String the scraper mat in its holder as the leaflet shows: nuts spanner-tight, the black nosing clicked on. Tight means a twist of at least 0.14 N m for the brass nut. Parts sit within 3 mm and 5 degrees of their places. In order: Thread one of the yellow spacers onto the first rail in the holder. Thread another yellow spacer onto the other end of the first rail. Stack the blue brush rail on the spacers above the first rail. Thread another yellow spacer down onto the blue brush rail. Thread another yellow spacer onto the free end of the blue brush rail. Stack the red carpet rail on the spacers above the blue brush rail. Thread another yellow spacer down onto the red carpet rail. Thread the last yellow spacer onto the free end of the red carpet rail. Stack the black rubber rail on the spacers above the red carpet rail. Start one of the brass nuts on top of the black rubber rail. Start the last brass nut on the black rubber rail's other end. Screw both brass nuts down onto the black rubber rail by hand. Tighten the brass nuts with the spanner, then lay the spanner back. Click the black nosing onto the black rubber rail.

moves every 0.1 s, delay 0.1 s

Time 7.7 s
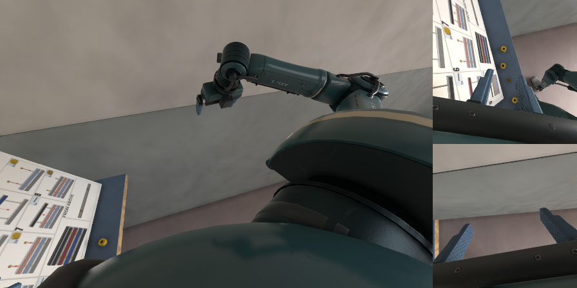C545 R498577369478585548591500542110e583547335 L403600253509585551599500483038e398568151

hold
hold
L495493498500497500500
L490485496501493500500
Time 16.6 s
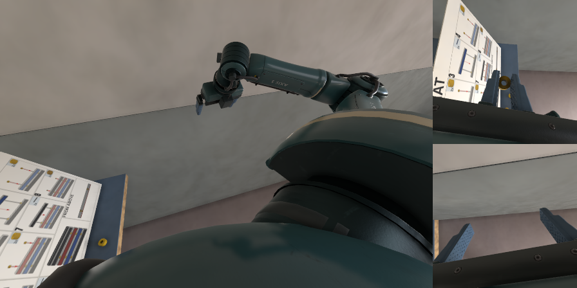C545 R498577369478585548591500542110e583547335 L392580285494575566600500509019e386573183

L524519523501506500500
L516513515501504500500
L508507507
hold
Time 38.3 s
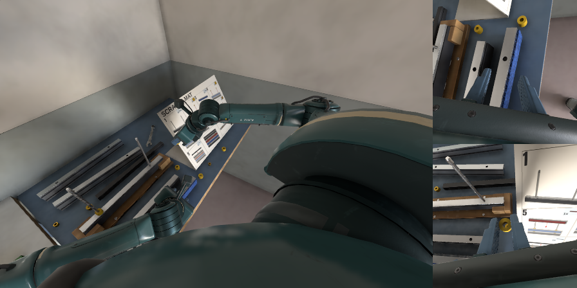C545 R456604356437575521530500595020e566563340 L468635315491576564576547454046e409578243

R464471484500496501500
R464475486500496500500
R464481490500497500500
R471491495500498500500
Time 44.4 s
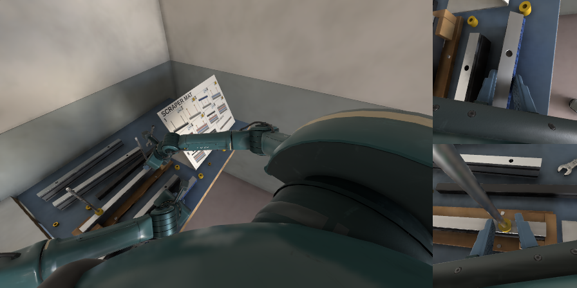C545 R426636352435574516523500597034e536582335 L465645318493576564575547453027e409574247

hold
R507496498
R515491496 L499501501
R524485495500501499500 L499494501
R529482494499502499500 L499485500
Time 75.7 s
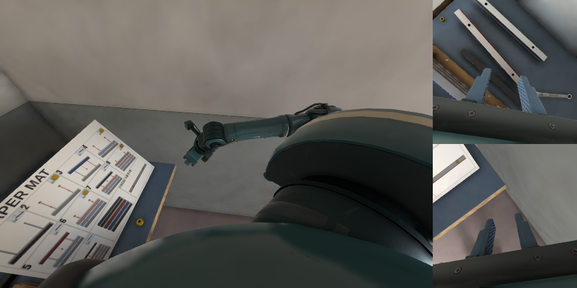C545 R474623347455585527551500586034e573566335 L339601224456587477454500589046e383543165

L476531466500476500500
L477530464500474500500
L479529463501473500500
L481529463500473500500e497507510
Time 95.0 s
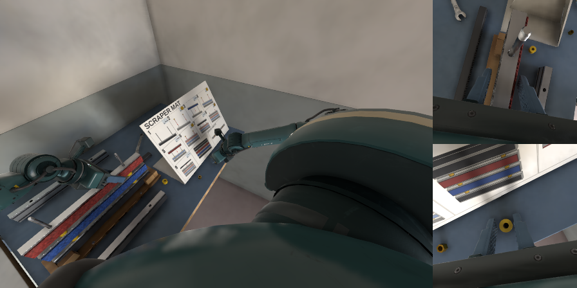C545 R498650370463587534568500573021e581566331 L415619325524587544588500452044e388562227

hold
hold
R499500500500500500493
R500500500500500500504
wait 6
R499492500 L499493498
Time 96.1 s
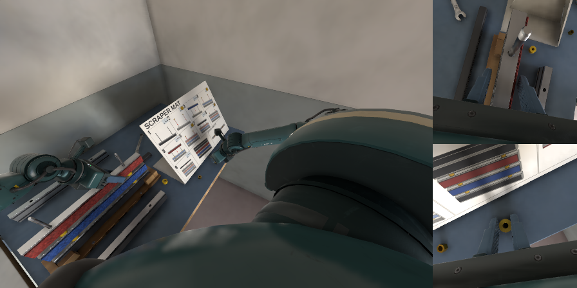C545 R498650370463587534568500573020e581566331 L415619325524587544588500452044e388562227

R498482499e502489503 L498486495
R491472495500499500500e502487504 L496478492
R483467489500498500500e498491505 L494474490
R473467483500496499500 L490471486
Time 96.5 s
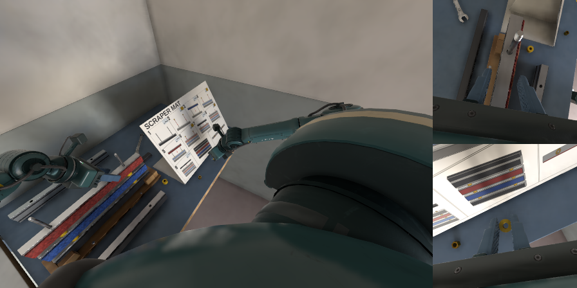C545 R494639367463587534567500574020e581562332 L413611322524587544588500452044e385558224

R467469480500496500500 L484471481
R463471477500496500500 L476481475
R462472477500496500500 L469493472
R461473476500495500500 L468500472e492496471
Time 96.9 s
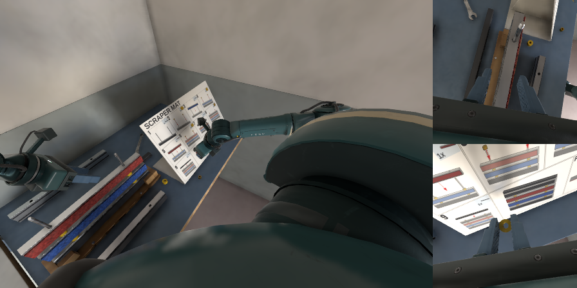C545 R479626358461587531563500578020e574566335 L404603312523587544588500453044e380554212

R461474476500496500500 L472501475e494496474
R462474477500496500500 L479500481e496497480
R462474477500496500500 L486500487
R462474476500496500500 L493500494
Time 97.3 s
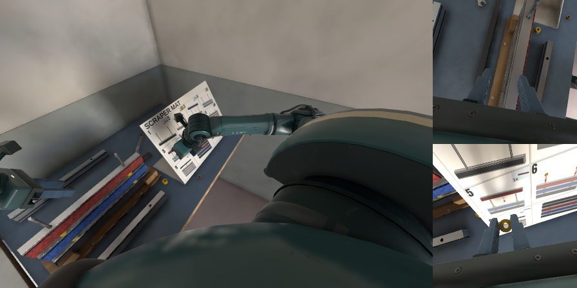C545 R464616349460587529558500581020e563569338 L395603303524587544588500452044e379553204

R461474476500496500500
R461474477500496500500
R462474477500496500500
R462475477500496501500e454494502
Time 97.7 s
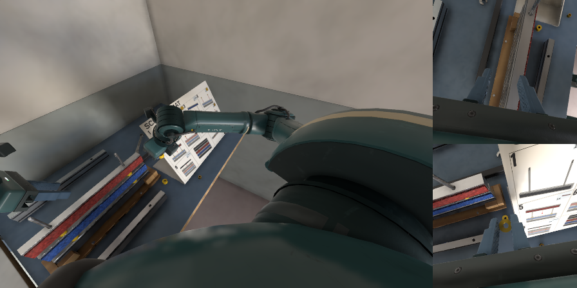C545 R447604339458587527553499585020e544572341 L394603302524587544588500452044e379553203

R461476478500496501500
R460478482500497500500
R462483487500497500500
R470491494
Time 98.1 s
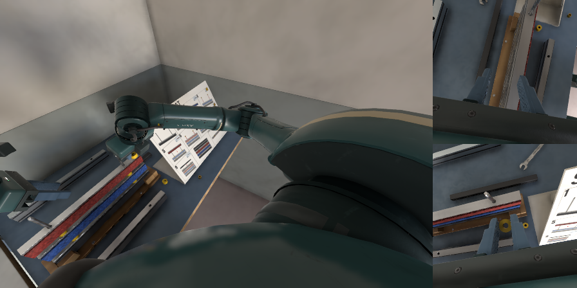C545 R428594329457587524548499588020e520568340 L394603303524587544588500452044e379552203

R479498500
R489500502500499501500
hold
hold
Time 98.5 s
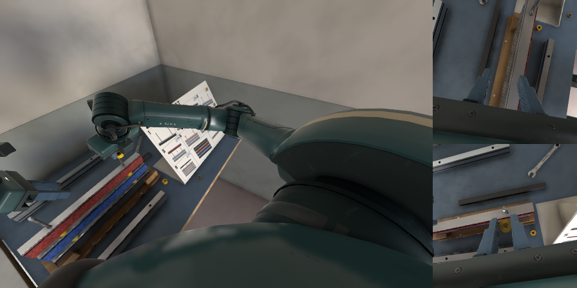C545 R423593329456586524547500588020e515567338 L394603303524587544588500452044e379552203

hold
R493500504
R487500507
R485500508500500499500
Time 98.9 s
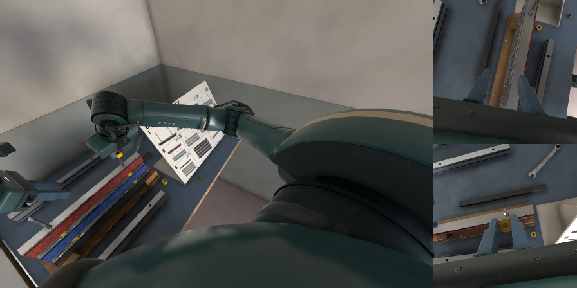C545 R420593331456587524547500588020e513567338 L394603303524587544588500452044e378552203

R487502507
R492504504
R497507502
R499508500
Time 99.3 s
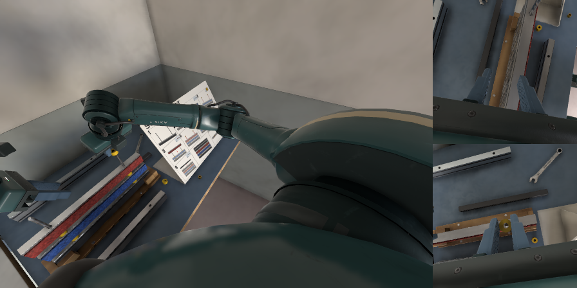C545 R416595333457587524547499588020e511567337 L394603303524587544588500452044e379552203

R500507500
hold
hold
hold
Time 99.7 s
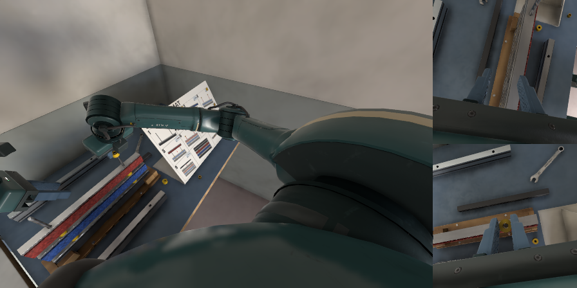C545 R416597333456587524547499588020e511568337 L394603303524587544588500452044e378552203

R500513500
R500525500
R500529500
R500524500500501501500
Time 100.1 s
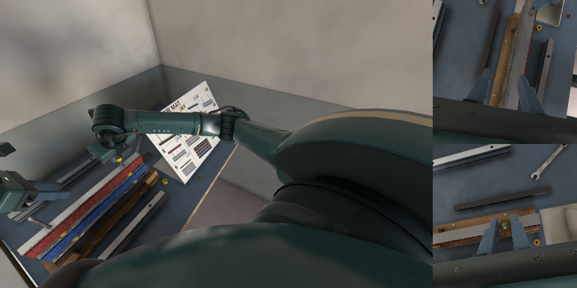C545 R416604333456587524547499588020e512570336 L394603302524587544588500452044e378552203

R500518500
R500512500500500500514
hold
R500501500
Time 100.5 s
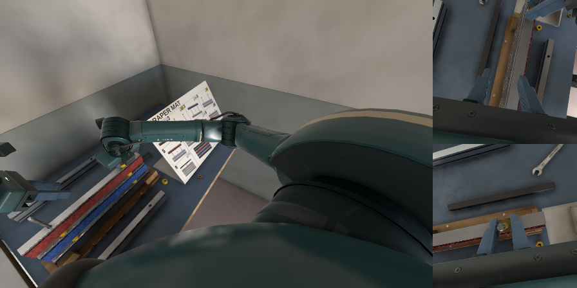C545 R416611333456587524548500588020e513574335 L394603303524587544588500452044e378552203

hold
hold
R500500500
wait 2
R507496496 L508499503500499500494
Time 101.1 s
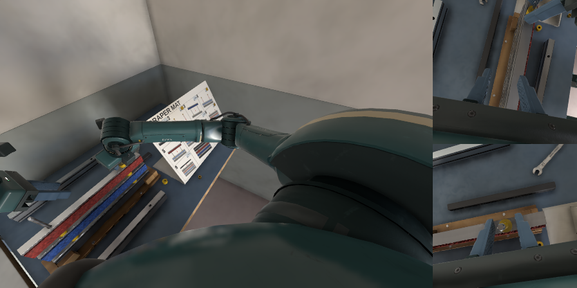C545 R416611333456587524548500588034e513574335 L394603303524587544588500452044e378552203

R515491492 L517498506500497500500
R524485491500499500500 L529497509500494500500
R531482492500496500500 L537499511500491500500
R540485500500491500500 L543503513500488500500
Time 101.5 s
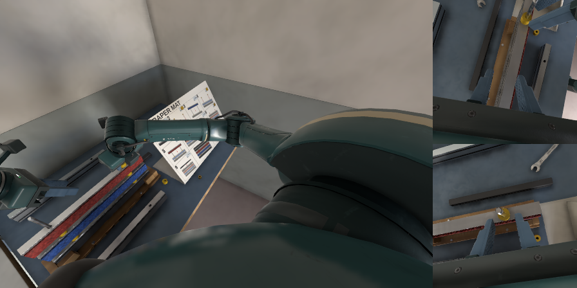C545 R422607330456587524547500588034e518573337 L401602305522587545590500457038e379552205

R548490509500486500500 L544507514500486500500
R550494515500483501500 L542515516499485500500
R550496517500483501500 L538522518499485499500
R550497518500484500500 L533527522500486499500
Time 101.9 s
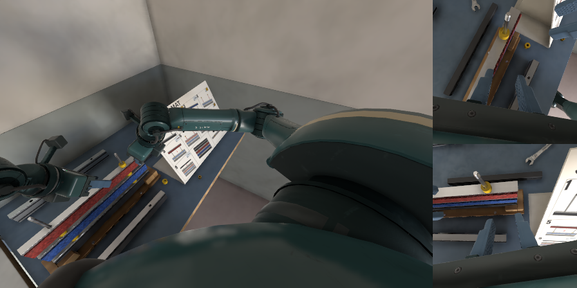C545 R444602334451586514527500596034e546568342 L421606312511587548598500478038e383556219

R549497519500484500500 L529528526500488500500
R547497518500484501500 L527529529500491500500
R544498516500486501500 L525529531500492500500
R534498513500489500500 L523531531500493500500
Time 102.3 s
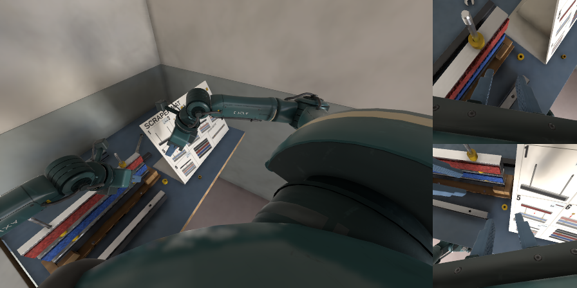C545 R462600341448585504507500600034e566561340 L432617322504587550600500493038e390563231

R522498509500492500500 L521532530500494500500
R511500504 L517532527500496500500
L513531523500497500500
L507526516
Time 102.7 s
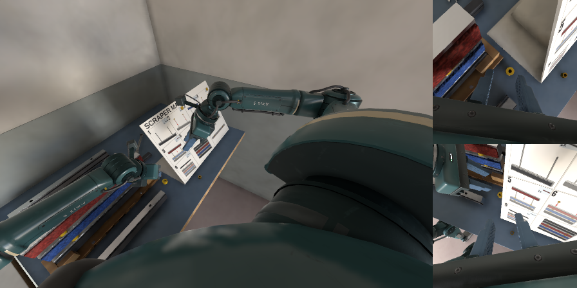C545 R473600345447585497495500600034e577556337 L442632336499587550600500502038e407572246

R499500500 L503518509
L500509504
L499503501
hold
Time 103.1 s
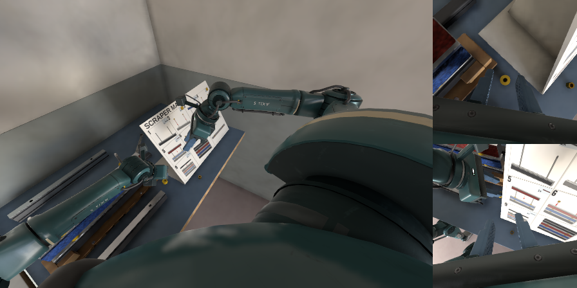C545 R473600345448585497495500600034e577556337 L444638340498587550600500503038e410574247

hold
L502508500
L504517500
L504522500500499500500
